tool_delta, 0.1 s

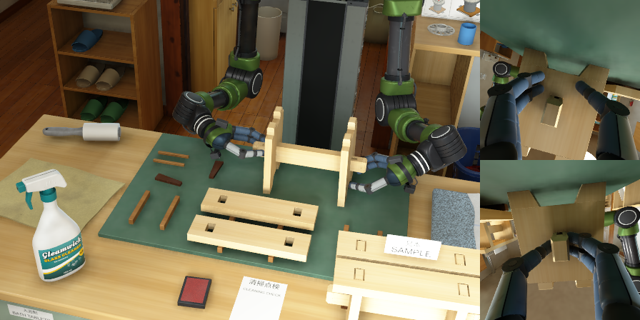R 71 959 1409, 95 21 -23, 24 0 97, 16, tips 0 -16 145, 12 17 146, -12 17 146. L 320 995 1343, -81 45 37, -33 17 -93, 48, tips 0 33 146, 12 -32 146, -12 -32 146. Base. Camera 1058, 1 58 82, 100 -2 0

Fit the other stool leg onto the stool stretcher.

R502500500500500500485t500524489i500477490m500476488 L497500505500500500501t500500500i500500500m500501500 B500500500
